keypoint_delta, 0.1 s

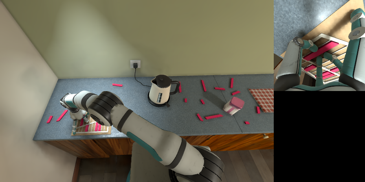R -389 890 393, 0 100 0, 100 0 4, 26, tips 0 -21 133, 107 -35 134, 12 17 133, -12 17 132, -107 -34 134. Base. Camera 904, 0 81 59, 100 0 0

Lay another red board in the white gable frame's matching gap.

R502490501496500499505500500t500500500i501500499m501501500r500500500l500500500 B500500500
